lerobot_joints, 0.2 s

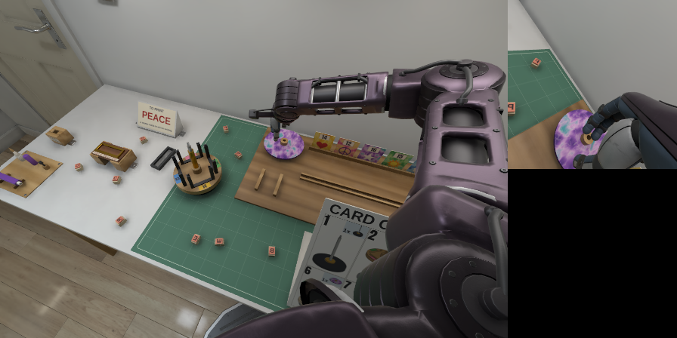R joints 91 61 -110 103 51 -62 84, 524 -302 944, -7 4 -100, 89 -45 -8, 24, tips 12 20 105, 20 56 105, 5 58 105, -8 33 56, -18 33 50. Torso joints 715. Base. Head -26 54. Camera 117 -35 1427, 53 -26 -81, -44 -90 0
{"j1.pos": 90.6, "j2.pos": 61.2, "j3.pos": -110.5, "j4.pos": 103.0, "j5.pos": 51.2, "j6.pos": -62.1, "j7.pos": 83.5, "grip.pos": 30, "thumb_x.pos": 12.5, "thumb_y.pos": 20.0, "thumb_z.pos": 104.5, "index_x.pos": 19.7, "index_y.pos": 56.4, "index_z.pos": 105.5, "middle_x.pos": 5.0, "middle_y.pos": 57.5, "middle_z.pos": 105.2, "ring_x.pos": -8.1, "ring_y.pos": 33.4, "ring_z.pos": 55.7, "little_x.pos": -18.2, "little_y.pos": 32.9, "little_z.pos": 49.6, "t1.pos": 715.5, "forward.pos": 0.0, "left.pos": 0.0, "turn_left.pos": 0.0, "pan.pos": -25.8, "tilt.pos": 53.9}

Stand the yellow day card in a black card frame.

{"j1.pos": 89.7, "j2.pos": 67.8, "j3.pos": -109.7, "j4.pos": 101.4, "j5.pos": 50.1, "j6.pos": -61.9, "j7.pos": 83.5, "grip.pos": 19, "thumb_x.pos": 12.5, "thumb_y.pos": 23.0, "thumb_z.pos": 103.5, "index_x.pos": 19.7, "index_y.pos": 54.4, "index_z.pos": 104.5, "middle_x.pos": 5.0, "middle_y.pos": 55.5, "middle_z.pos": 104.2, "ring_x.pos": -8.1, "ring_y.pos": 34.4, "ring_z.pos": 55.7, "little_x.pos": -17.2, "little_y.pos": 32.9, "little_z.pos": 49.6, "t1.pos": 715.5, "forward.pos": 0.0, "left.pos": 0.1, "turn_left.pos": 0.0, "pan.pos": -25.7, "tilt.pos": 53.8}
